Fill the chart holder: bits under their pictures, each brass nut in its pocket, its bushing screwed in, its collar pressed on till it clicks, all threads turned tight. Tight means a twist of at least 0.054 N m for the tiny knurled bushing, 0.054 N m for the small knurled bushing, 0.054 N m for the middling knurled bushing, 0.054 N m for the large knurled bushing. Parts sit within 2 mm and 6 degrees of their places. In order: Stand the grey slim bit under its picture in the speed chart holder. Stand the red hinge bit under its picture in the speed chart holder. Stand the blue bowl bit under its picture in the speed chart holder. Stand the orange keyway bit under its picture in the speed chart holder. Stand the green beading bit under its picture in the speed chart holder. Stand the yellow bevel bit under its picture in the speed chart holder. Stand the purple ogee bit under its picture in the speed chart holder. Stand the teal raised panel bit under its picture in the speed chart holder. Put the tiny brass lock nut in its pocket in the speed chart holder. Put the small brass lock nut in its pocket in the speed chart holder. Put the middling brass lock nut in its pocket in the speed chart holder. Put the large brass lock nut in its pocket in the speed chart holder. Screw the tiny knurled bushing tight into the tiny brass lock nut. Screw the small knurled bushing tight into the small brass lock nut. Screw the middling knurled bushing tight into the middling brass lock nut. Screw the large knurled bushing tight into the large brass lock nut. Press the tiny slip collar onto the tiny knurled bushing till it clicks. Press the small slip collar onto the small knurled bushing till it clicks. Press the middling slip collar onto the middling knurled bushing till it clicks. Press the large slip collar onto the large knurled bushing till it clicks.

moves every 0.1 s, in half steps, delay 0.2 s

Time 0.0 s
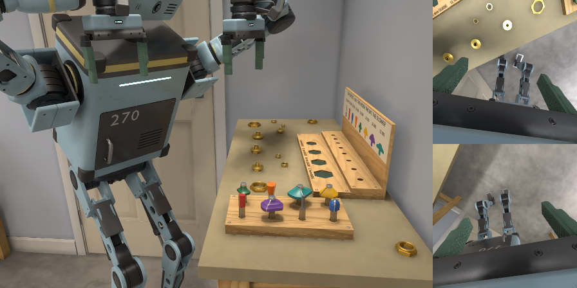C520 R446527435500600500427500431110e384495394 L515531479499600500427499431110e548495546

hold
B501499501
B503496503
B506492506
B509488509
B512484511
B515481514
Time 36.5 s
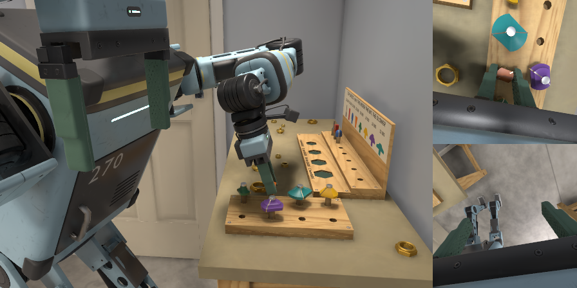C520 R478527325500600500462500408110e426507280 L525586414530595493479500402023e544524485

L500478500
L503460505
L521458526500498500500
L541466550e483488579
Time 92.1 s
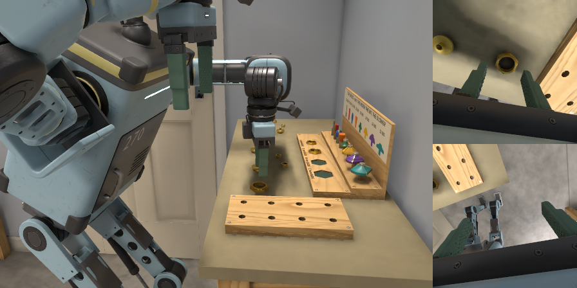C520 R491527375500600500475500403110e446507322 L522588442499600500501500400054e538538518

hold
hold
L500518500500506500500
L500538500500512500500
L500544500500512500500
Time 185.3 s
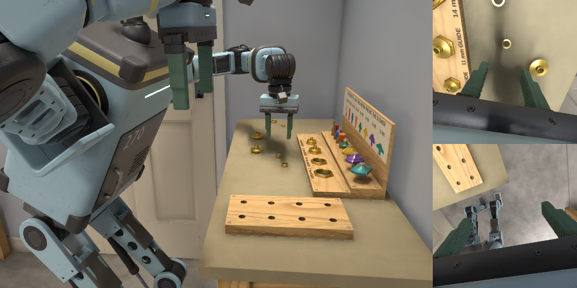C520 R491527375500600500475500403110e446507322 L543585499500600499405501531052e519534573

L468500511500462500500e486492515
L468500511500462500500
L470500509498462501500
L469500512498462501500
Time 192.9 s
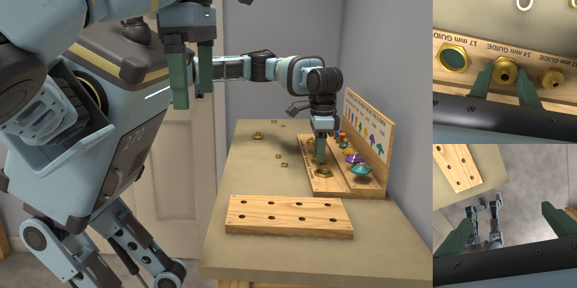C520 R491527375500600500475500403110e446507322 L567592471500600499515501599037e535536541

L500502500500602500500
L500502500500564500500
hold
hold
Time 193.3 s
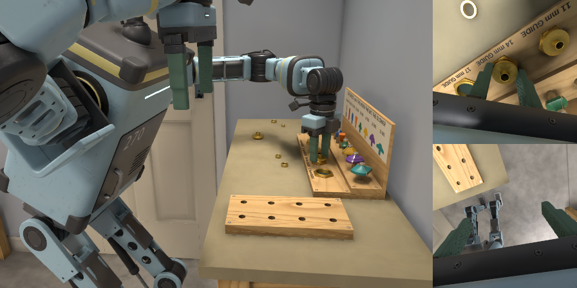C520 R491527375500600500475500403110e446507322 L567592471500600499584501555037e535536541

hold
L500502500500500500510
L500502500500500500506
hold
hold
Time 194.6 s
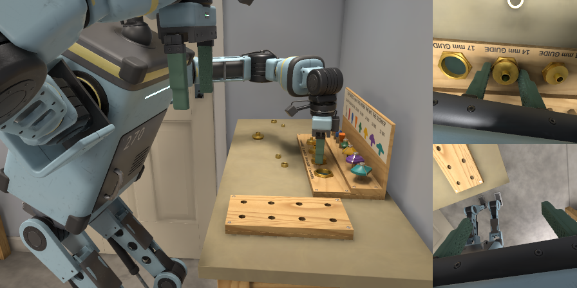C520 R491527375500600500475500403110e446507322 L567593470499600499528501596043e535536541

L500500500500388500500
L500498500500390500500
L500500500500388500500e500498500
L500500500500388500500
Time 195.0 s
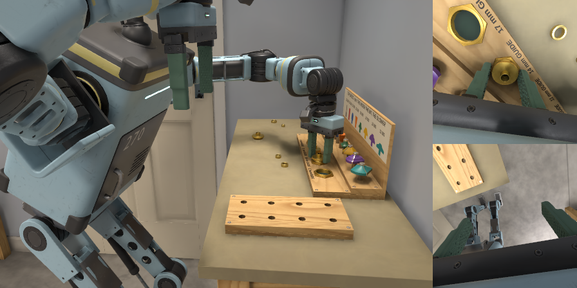C520 R491527375500600500475500403110e446507322 L567593470500600499439501579043e535536541

L500500500500388500500
L500500500500388500500e500496500
L500500500500390500500
L500498500500388500500
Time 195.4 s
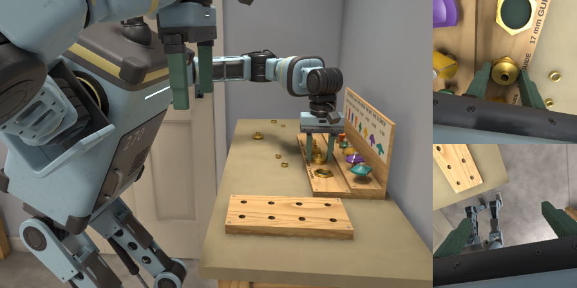C520 R491527375500600500475500403110e446507322 L567593470500600499400500508043e535536541

L500500500500388500500e500498500
L500500500500388500500
L500500500500388500500
L500500500500388500500e500498500
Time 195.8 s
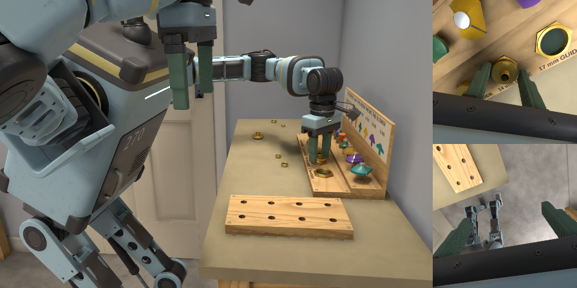C520 R491527375500600500475500403110e446507322 L567593470500600499427499432043e535536541

L500500500500388500500
L500500500500388500500
L500500500500388500500e500498497
L500500500500390500500
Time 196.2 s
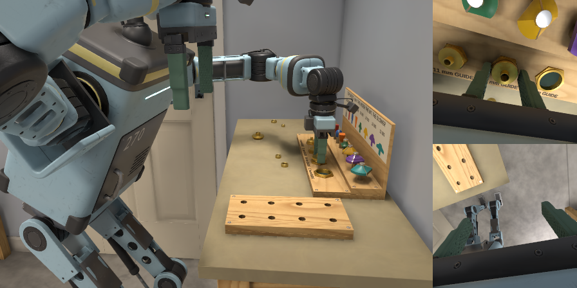C520 R491527375500600500475500403110e446507322 L567592470500600499501499400043e535536541

L500498500499388498500
L500502500500388500500e500496500
L500500500500388500500
L500500500500388500500
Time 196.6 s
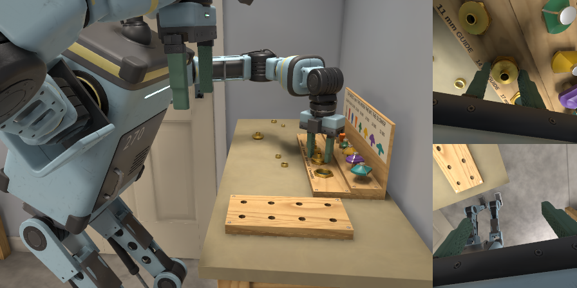C520 R491527375500600500475500403110e446507322 L567592470499600499567500426043e535536541

L500500500500414500500
L500498500500456500500
L500500500
hold
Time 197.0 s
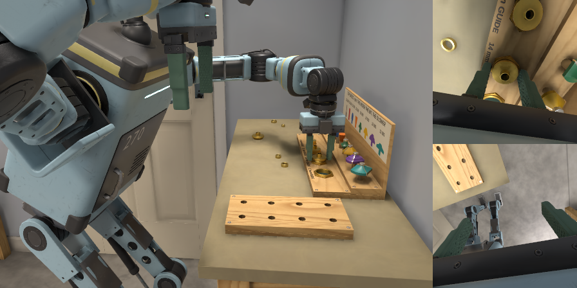C520 R491527375500600500475500403110e446507322 L567592470499600499600501503043e535536541

L500500500500502500491
hold
hold
L500500500500500500494
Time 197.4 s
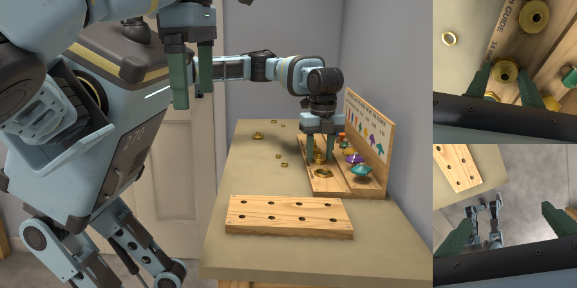C520 R491527375500600500475500403110e446507322 L567592470499600499600501509043e535536541

L500500500500508500500
L500500500500546500500e500494500
L500500500500588500500
L500500500500606500500
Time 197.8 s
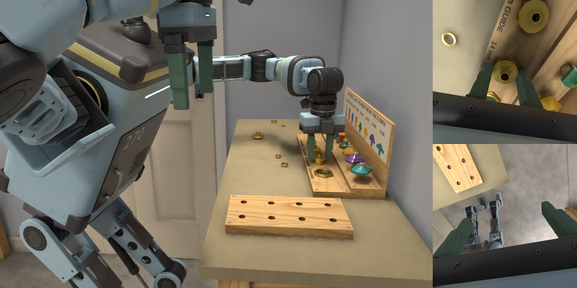C520 R491527375500600500475500403110e446507322 L567592470499600499600501506037e535536541

L500500500500610500500e500498500
L500500500500612500500
L500500500500612500500
L500500500500612500500
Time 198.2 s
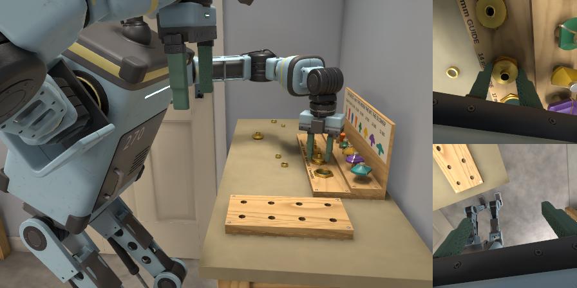C520 R491527375500600500475500403110e446507322 L567592470499600499579500439037e535536541

L502500499500612500500e500496500
L502500499500612500500
L502500499500612500500
L502500499500612500500
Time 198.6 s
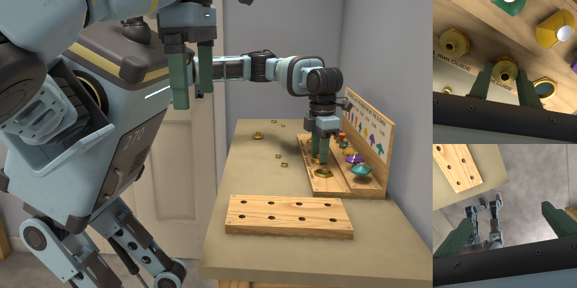C520 R491527375500600500475500403110e446507322 L567592471499600499508499400037e535536541

L502500499500612500500e500496500
L502500499500612500500
L502500499500612500500
L502500499500610500500e500500500
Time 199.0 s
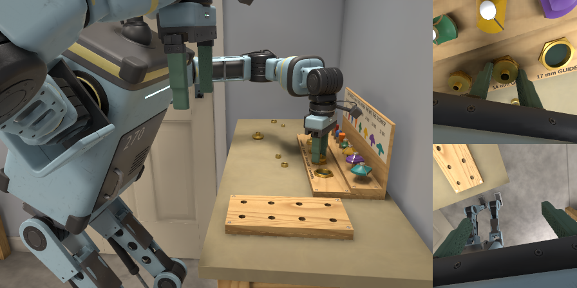C520 R491527375500600500475500403110e446507322 L567593471499600499431499428037e535536541

L500502497500610500500
L500502497500612500500
L500502497500614500500e500498500
L499502498498612501500
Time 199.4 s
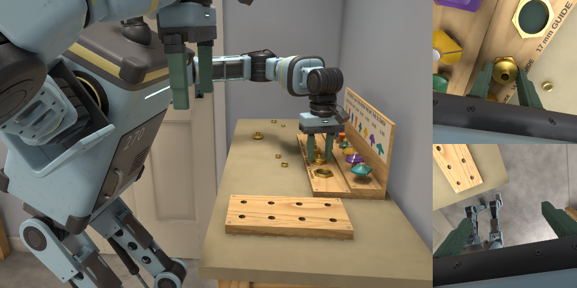C520 R491527375500600500475500403110e446507322 L567593471500600499400500501037e535536541

L499502498500612500500
L499502498500612500500e500500500
L499502498500612500500
L499502498500614500500
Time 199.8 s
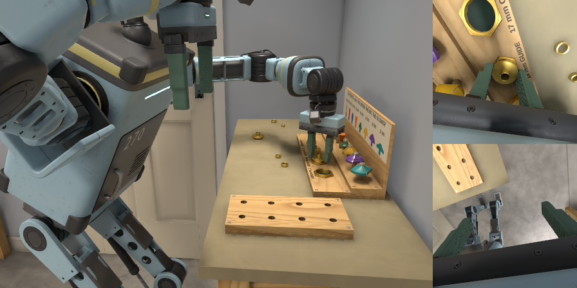C520 R491527375500600500475500403110e446507322 L567593471500600499434500575037e535536541

L499502498500614500500e500500500
L500502500501612502500
L500502500501610502500
L500502500500612500500e500500500
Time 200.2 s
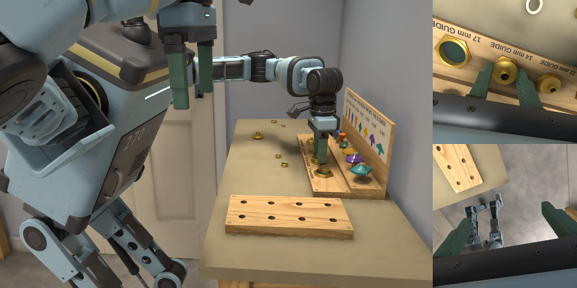C520 R491527375500600500475500403110e446507322 L567593470500600499512501599037e535536541

L500502500500606500500
L500502500500566500500
hold
hold
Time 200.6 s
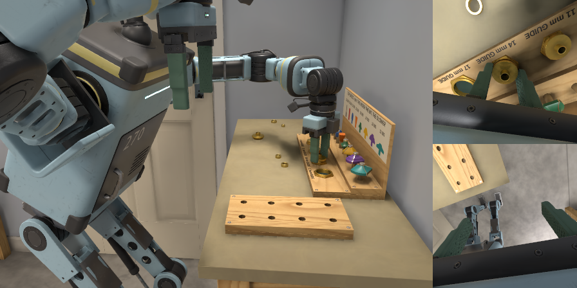C520 R491527375500600500475500403110e446507322 L567593470500600499580501560037e535536541

L500502500500500500500
hold
L500502500500500500510
L500502500500500500506
hold
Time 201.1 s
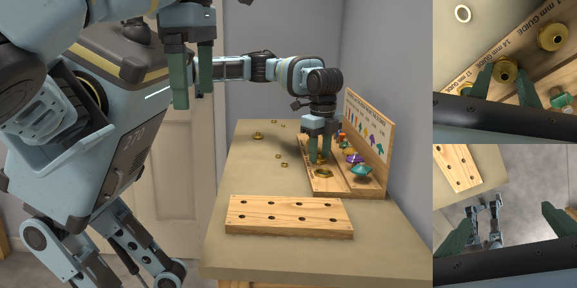C520 R491527375500600500475500403110e446507322 L567593470500600499586501551037e535536541

hold
L500498500500492500500
L500498500500454500500
L500500500500412500500e500496500
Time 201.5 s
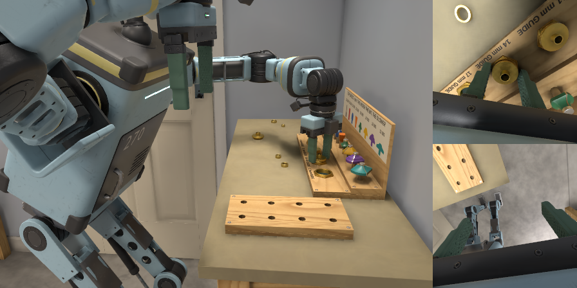C520 R491527375500600500475500403110e446507322 L567593470500600499586501551043e535537541

L500500500500392500500
L500498500500388500500
L500500500500388500500e500498500
L500500500500388500500
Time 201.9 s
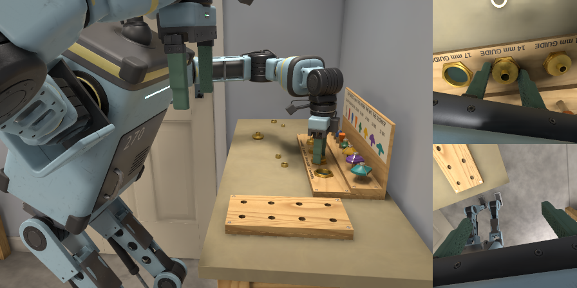C520 R491527375500600500475500403110e446507322 L567593470499600499538501592043e535536541

L500500500500388500500
L500500500500388500500e500498500
L500500500500388500500
L500500500500388500500
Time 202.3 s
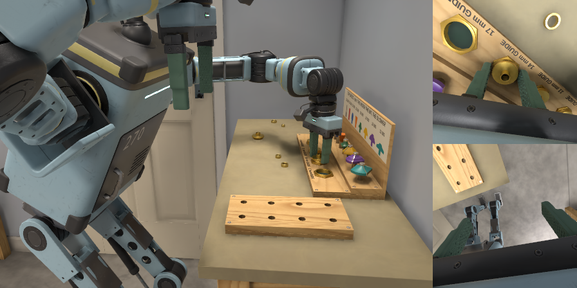C520 R491527375500600500475500403110e446507322 L567593470499600499457501590043e535537541

L500500500500388500500e502496496
L500498500500388500500
L500498500500388500500
L500500500500390500500e500498500
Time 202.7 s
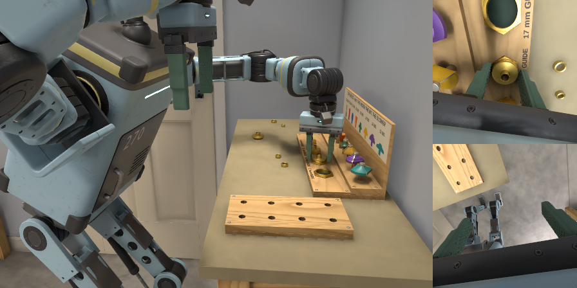C520 R491527375500600500475500403110e446507322 L567593470500600499404500529043e535536541

L500500500500388500500
L500500500500388500500
L500500500500388500500e500498500
L500500500500388500500
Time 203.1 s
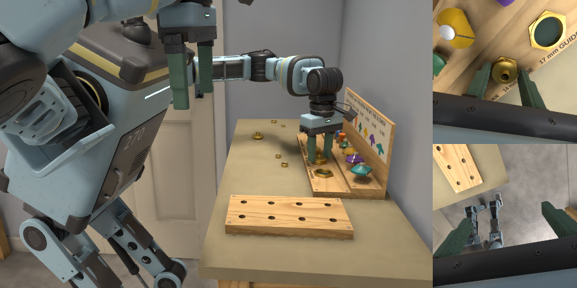C520 R491527375500600500475500403110e446507322 L567592470500600499414499449043e535536541

L500500500500388500500
L500500500500388500500e500498500
L500500500500388500500
L500498500500388500500
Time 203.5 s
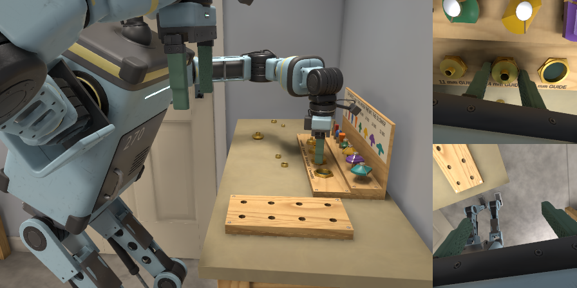C520 R491527375500600500475500403110e446507322 L567593470500600499480499402043e535536541

L500500500500388500500e500496500
L500500500500390500500
L500500500500388500500
L500500500500388500500e500498500
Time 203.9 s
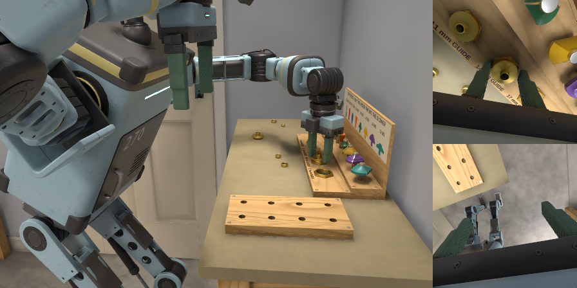C520 R491527375500600500475500403110e446507322 L567592470499600499559500419043e535536541

L500500500499388498500
L500498500499396498500
L500500500500436500500
L500500500500476500500
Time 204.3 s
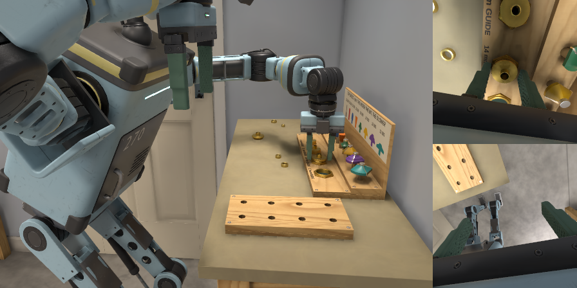C520 R491527375500600500475500403110e446507322 L567592470500600499599500489043e535535541

hold
hold
L500500500500502500490
hold
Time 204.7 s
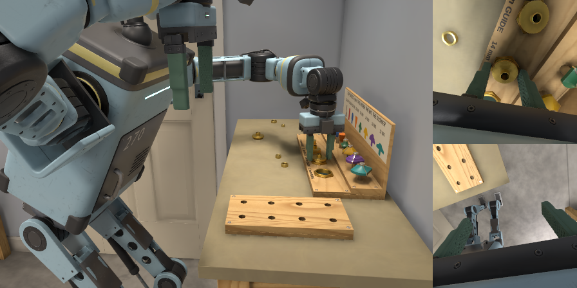C520 R491527375500600500475500403110e446507322 L567592470500600499600500509043e535536541

hold
hold
L500500500500506500500
L500500500500546500494e500494500
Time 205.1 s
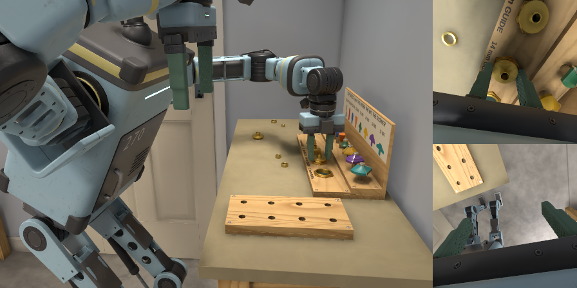C520 R491527375500600500475500403110e446507322 L567592470500600499600500508038e535536541

L500500500500588500500
L500500500500608500500
L500500500500612500500e500498500
L500500500500612500500
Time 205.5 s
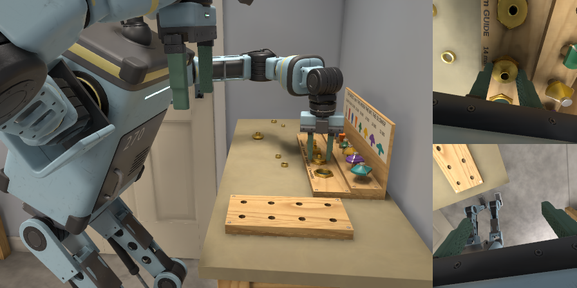C520 R491527375500600500475500403110e446507322 L567592470500600499597500475037e535535541

L500500500500612500500
L500500500500612500500e500500500
L502500499500612500500
L502500499500612500500
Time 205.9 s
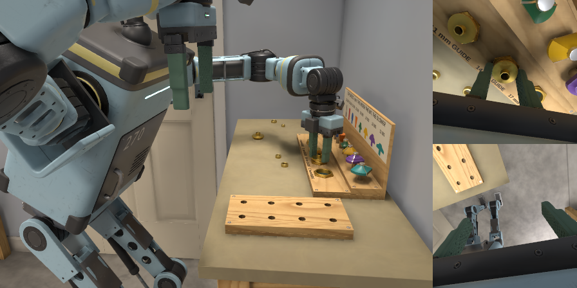C520 R491527375500600500475500403110e446507322 L567592471500600499538499407037e535536541

L502500499500612500500e500498497
L502502499500612500500
L502502499500612500500
L500502500500612500500e500500500
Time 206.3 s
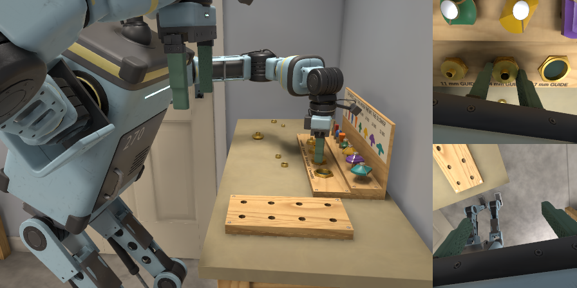C520 R491527375500600500475500403110e446507322 L567592471499600499457498410037e535536541

L502502499500612500500
L502502499500612500500
L500502497500612500500e500498500
L500502497500612500500
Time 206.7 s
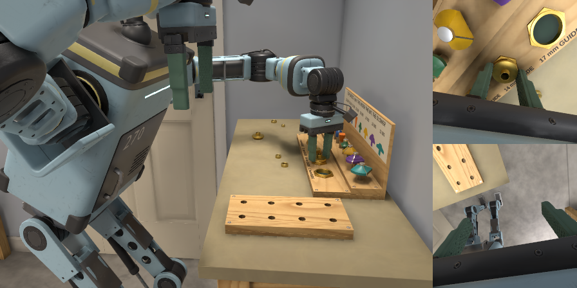C520 R491527375500600500475500403110e446507322 L567592471499600499404499471037e535536541

L500502500500612500500
L500502500500612500500
L499502498500612500500e500498500
L499502498500612500500
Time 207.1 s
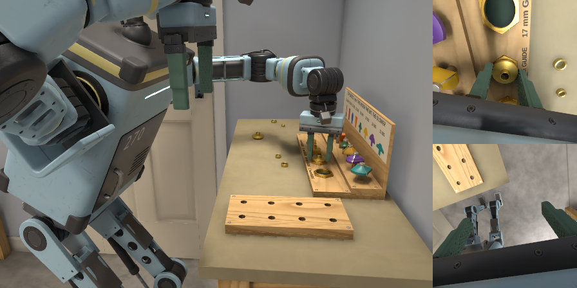C520 R491527375500600500475500403110e446507322 L567593471499600499414500552037e535536541

L499502498498612501500
L500502500498612501500e500500503
L500502500500612500500
L500502500500612500500
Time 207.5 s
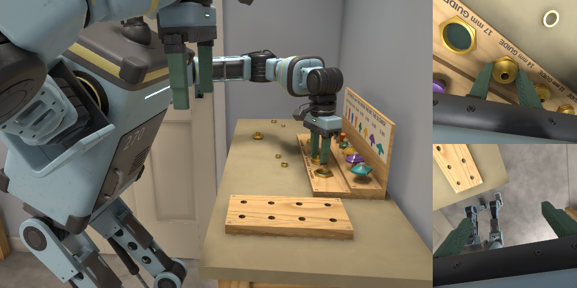C520 R491527375500600500475500403110e446507322 L567593471500600499470501595037e535536541

L500502500500612500500e500500500
L500502500500612500500
L500502500500604500500
L500502500500566500500
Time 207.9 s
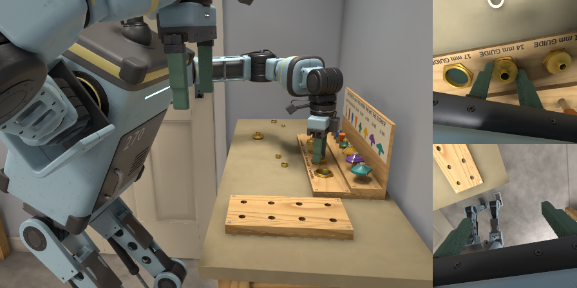C520 R491527375500600500475500403110e446507322 L567593470500600499559501581037e535536541

hold
hold
L500502500500500500500
hold
